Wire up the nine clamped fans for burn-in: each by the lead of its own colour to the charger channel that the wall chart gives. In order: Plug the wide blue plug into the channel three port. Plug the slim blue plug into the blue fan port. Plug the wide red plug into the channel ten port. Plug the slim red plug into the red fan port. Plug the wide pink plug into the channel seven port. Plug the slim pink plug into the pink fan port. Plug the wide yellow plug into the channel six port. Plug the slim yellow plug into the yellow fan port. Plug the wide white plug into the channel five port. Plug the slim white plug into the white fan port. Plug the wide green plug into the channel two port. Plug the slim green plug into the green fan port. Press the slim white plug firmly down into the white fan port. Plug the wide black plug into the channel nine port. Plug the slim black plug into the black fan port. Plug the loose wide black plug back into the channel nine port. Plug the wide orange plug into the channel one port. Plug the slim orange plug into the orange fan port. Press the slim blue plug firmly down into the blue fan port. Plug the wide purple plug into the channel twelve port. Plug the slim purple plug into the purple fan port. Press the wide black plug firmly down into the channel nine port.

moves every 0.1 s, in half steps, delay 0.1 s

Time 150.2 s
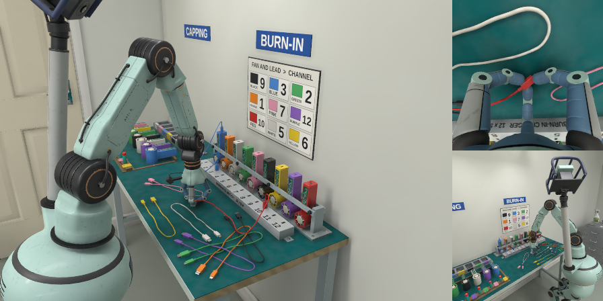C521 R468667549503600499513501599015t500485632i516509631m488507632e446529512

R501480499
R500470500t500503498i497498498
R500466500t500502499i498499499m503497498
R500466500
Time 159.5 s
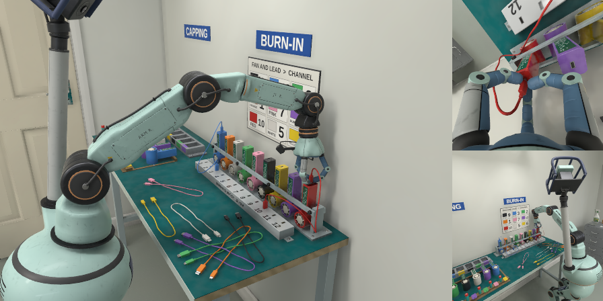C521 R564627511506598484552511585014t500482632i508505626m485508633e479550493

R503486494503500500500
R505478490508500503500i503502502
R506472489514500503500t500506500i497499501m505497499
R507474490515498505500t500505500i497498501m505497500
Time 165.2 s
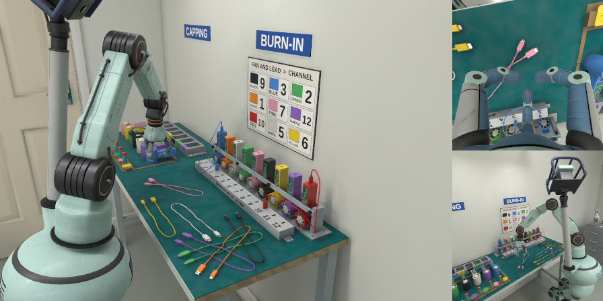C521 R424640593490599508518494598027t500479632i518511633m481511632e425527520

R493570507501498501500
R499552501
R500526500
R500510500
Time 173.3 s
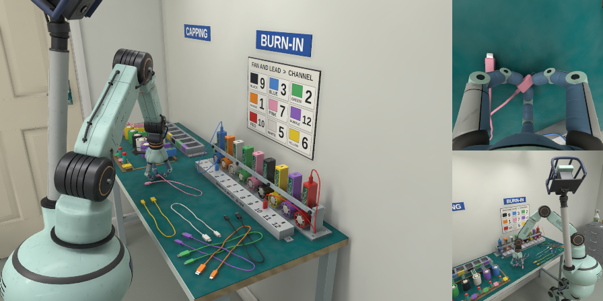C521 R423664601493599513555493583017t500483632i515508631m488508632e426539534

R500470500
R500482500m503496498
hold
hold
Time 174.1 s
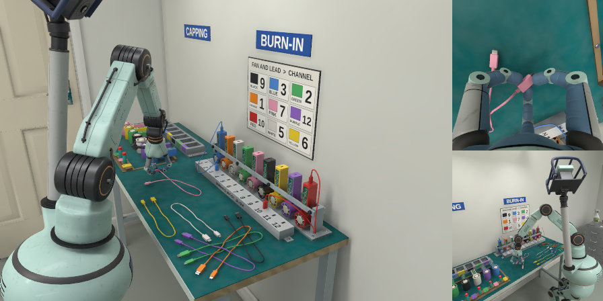C521 R423659601493599513555493584017t500483632i515508631m488508632e425536531

R506426495495500494500t500504498
R515410486492500494500
R540416461490502493500m505495496
R566434436488502490500t500504497i498499498
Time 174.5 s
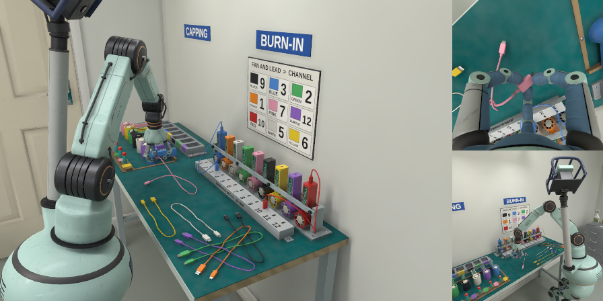C521 R425642599497600509554494584016t500483632i514508631m487507632e424529524

R581462420486500488500t500505497i497499498m506494495
R592486410485500487500i497498498
R590500409485502487500
R592502410484502485500
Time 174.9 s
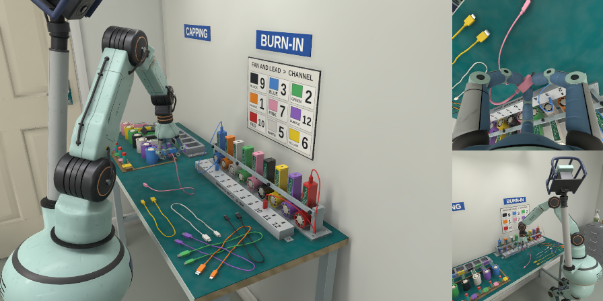C521 R443635581506600500555497584016t500483632i514508631m488507632e427522512

R596502409482500484500
R600504414482500484500
R606508427484502485500
R614512444485502487500
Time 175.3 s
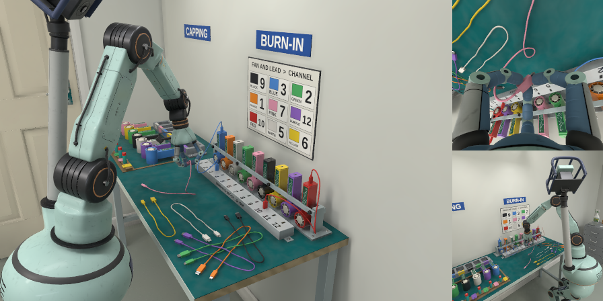C521 R464635561516598489555501583016t500483632i514508631m488507632e431519505

R622518467485500487500
R628524486486500485500
R629534498489500488500
R624542505491500490500m506493495
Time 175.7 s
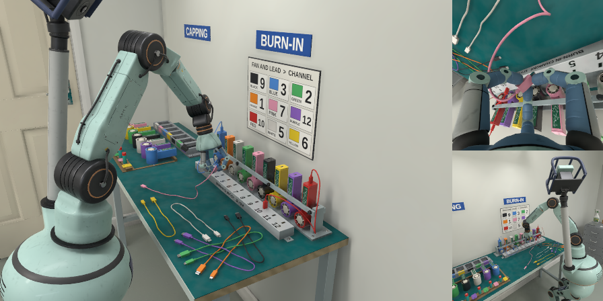C521 R491639555524595479556504583016t500483632i514508631m488507632e440524508

R602552507493500493500
R575558507
R545556508
R524548505
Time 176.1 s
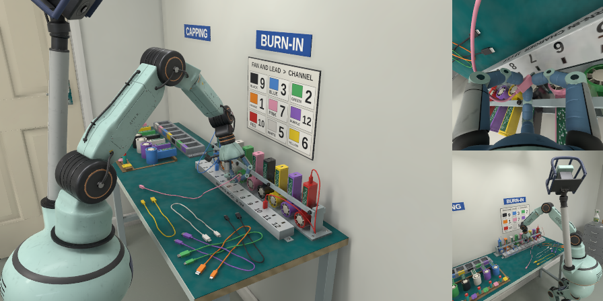C521 R510650556527593475556506582016t500483632i514508631m488507632e452536516

R508528503
Rt500504498i500500501m504494496
hold
hold
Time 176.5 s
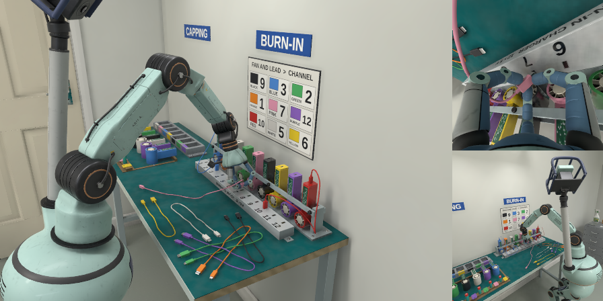C521 R512655556528593475556505583016t500483632i514508631m488507632e455541519

R506506500501498501500
R510512499503498506500
R510512496t500503498m503495497
R507510496
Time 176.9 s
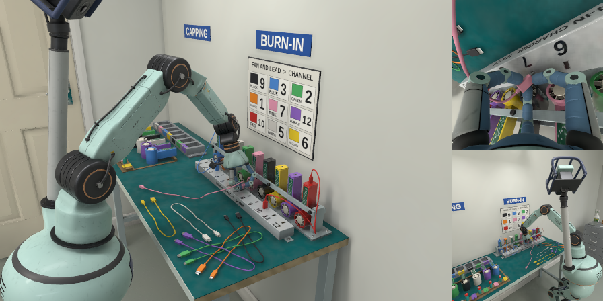C521 R513656556526594477555506583016t500483632i514508632m488507632e456542519

R501506499500500503500i499499498m504496497
R499504499495500507500m504496497
R499504501494500511500t500504498m505495496
R498502507492500515500t500505498i499499499m506495496
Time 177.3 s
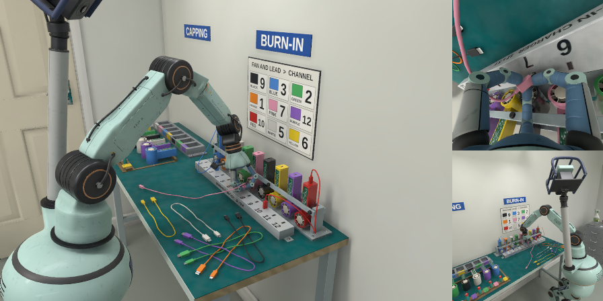C521 R514657556522594475555509583016t500483632i514508630m487507632e457543519

R498498510492500515500i498499499
R497498511492500512500
R495498513495500510500i498499499
R495498513497500506500
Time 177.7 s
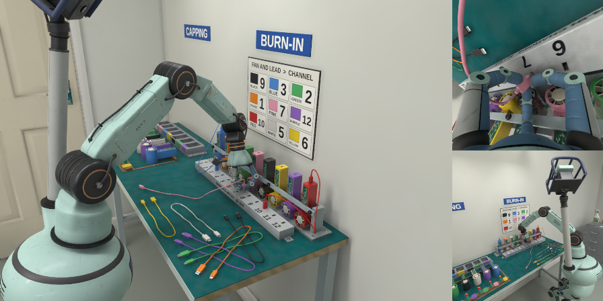C521 R513657557513595470554519582015t500483632i512507629m487506632e459547521

R495500513i498499499m508497496
R494500511
R495500507501500501500
hold
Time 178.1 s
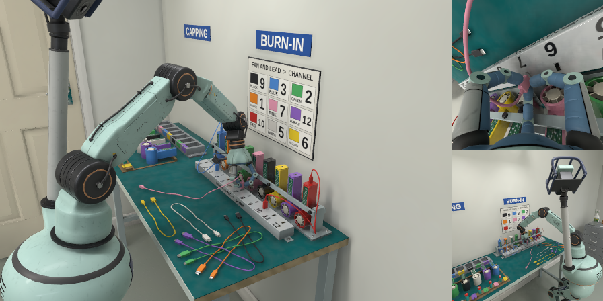C521 R512656559511595469553520582013t500483632i510506629m488508632e459549523

hold
hold
hold
hold
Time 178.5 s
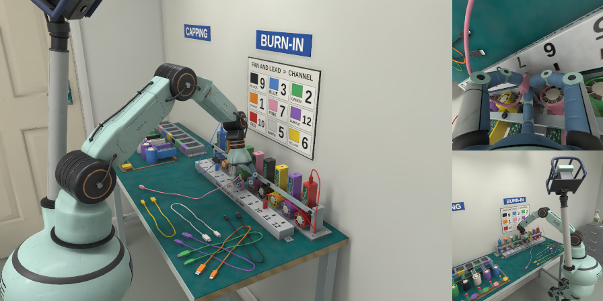C521 R512656560511595470553520582013t500483632i510506628m488508632e459549522

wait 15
Rt500507497i498499500m509494495
R501504501t500510495i494496497m513491491
R501506501500494500500t500510494i493496496m514490490
R500508503500490500500t500511494
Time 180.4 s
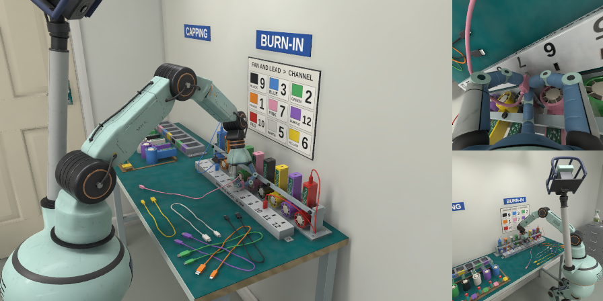C521 R512656560511595470553520582011t500484632i508505628m488509632e459549522

R499508501500496500500m514490489
R497508500500504500500
R497510500500512500500
R497512503500514503500
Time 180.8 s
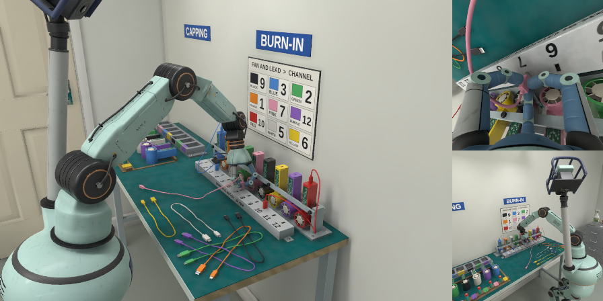C521 R512656559512595470551520583010t500484632i507504627m488509633e459549522

R499512501500506503500
R500512503500494500500
hold
hold
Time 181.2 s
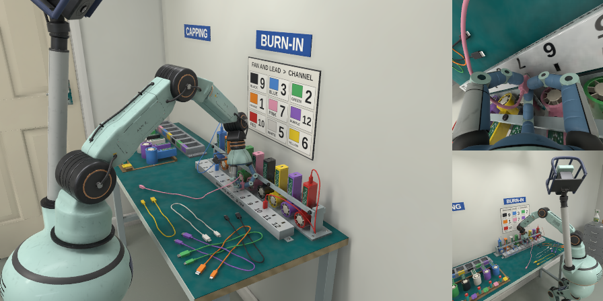C521 R512657559511595469554520581010t500484632i506504627m488508633e460550523

hold
hold
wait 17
R500510503501494501500
R500512503501492501500t500515491i492495494m520487484
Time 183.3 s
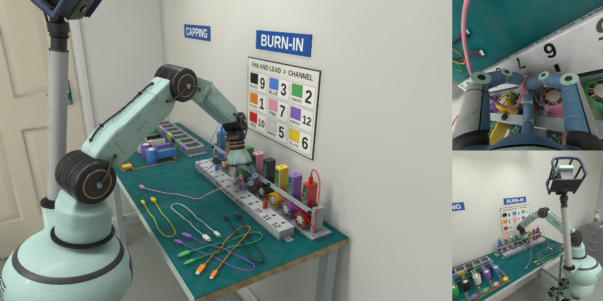C521 R512657559511595469554520582010t500484632i506504627m488508633e460550523

Rt500516490i491494493m521487483
R497514503m521487482
R497514503500506500500
R497514503500512500500
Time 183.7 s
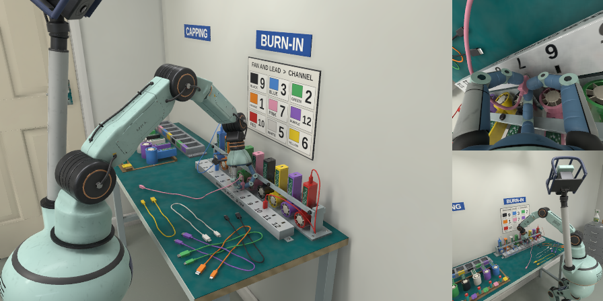C521 R512657559512595470551520584009t500484632i505504626m487508633e460549523

R497514503
R497512503501498501500
hold
R498508504t500517489
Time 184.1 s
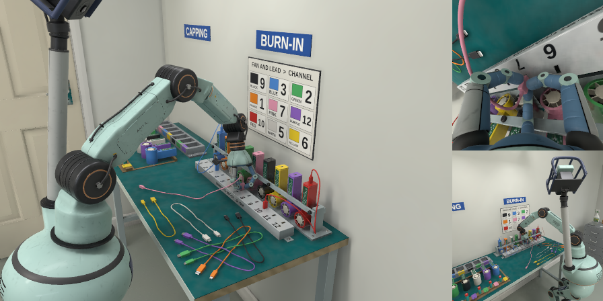C521 R512658559511595470554520582009t500484633i505504626m487508633e460550523

Rt500512492i496497497m516490487
Rt500503497i505502503m504497495
Rt500496500i512506506m496502499
Rt500495500i513507506m494502500
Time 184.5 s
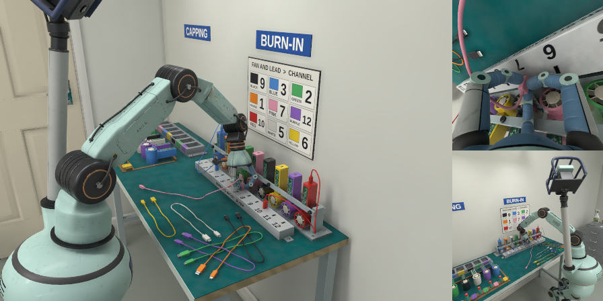C521 R512658559511595470554520582011t500483632i507504628m487508632e460550523

R500504500m494503501
Ri509505504m496502501
Ri509505505
R501504501497498500500i510505505
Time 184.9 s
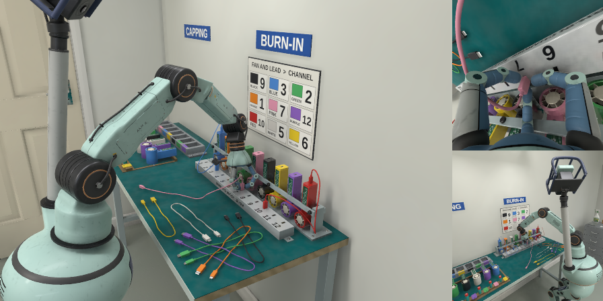C521 R512658560511595471554519582021t500479632i513508630m483510632e460550523

R501500499t500501500i510505505
R504492496501500501500i511505505m498502501
R506480492517500506500i509505504
R508468488532498511500t500505500i498499501m503499500
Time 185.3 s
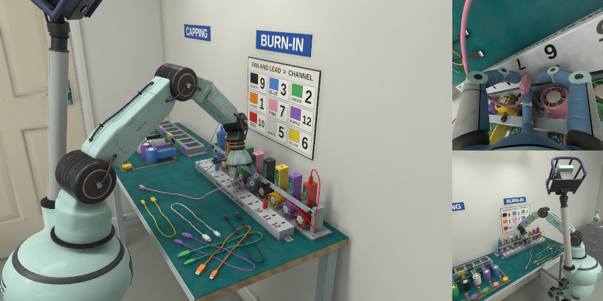C521 R512657559509596473553519583028t500480632i522512634m482510633e460549522

R506466486533498513500t500505500i494497498m504498500
R506472489529498511500t500505500i493496498m505497500
R504484496518500505500t500504500i494496498m505497500
R501494499507500502500i495497499m505497500
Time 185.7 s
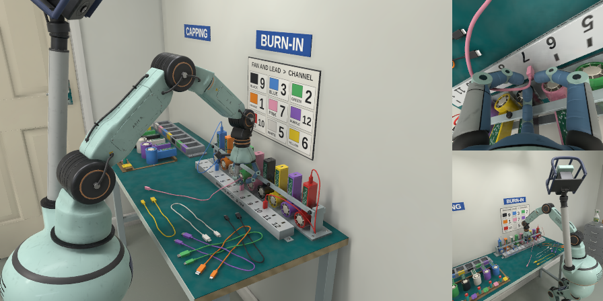C521 R513651557502600495551503586018t500485632i517510633m486508633e460540512

R500500500t500503500i495497499m505497499
Rt500504500i495498500m505497500
R498502504t500504500i496498500m505497500
R495502507t500504500i496498500m504498500
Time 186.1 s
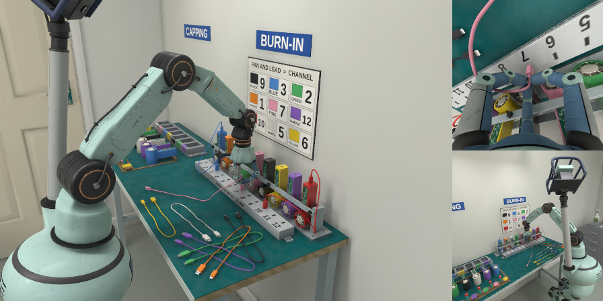C521 R513650558502600496551502586006t500490632i511507633m491505633e460539511

R494504505t500505500i496497500m505497500
R496508504t500502500i496497500m505497499
R497512503t500499500i500499500m505497499
R499514501t500504498i496497497m505497496
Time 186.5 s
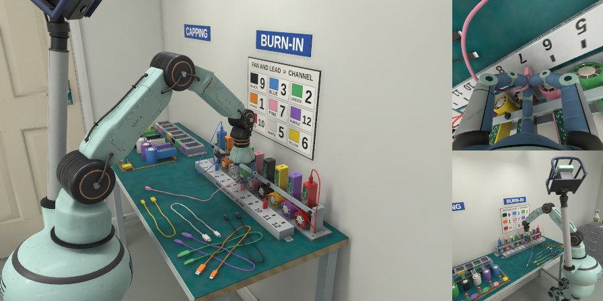C521 R512651559502600496551502586000t500492633i509505633m495503634e459539512

R501518499t500510493i488493491m512494489
R503520497t500511492i487493490m513493488
Rt500511493i486492490
Rt500512493i486491490m514492488
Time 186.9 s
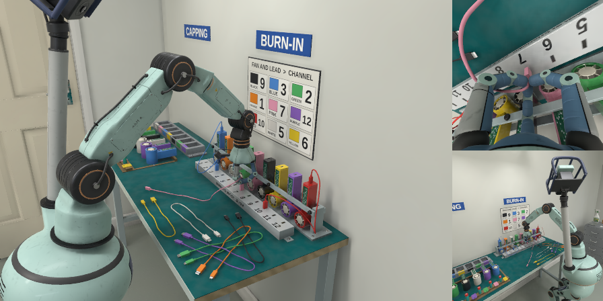C521 R512652559502600497551502586000t500492632i509506632m495503633e460539512

R499518499t500512492i485491489m515491487
hold
Rm515491486
R500514500t500507495i490493492m509494491
R500510500t500497499i500499498m497501497
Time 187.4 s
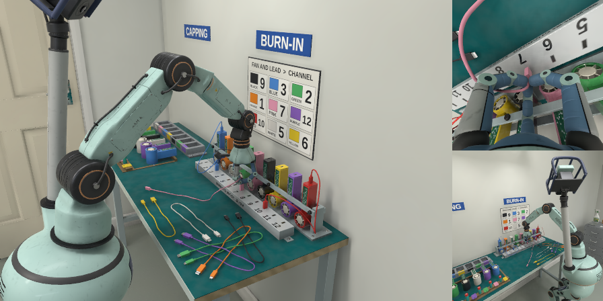C521 R512652559502600497551502586000t500492632i509506632m495503633e460539512

R500508500t500489501i507504501m489506500
R500502500t500488502i509505502m487507501
R501496499t500490501m491506502
R500490500t500497500i504502501
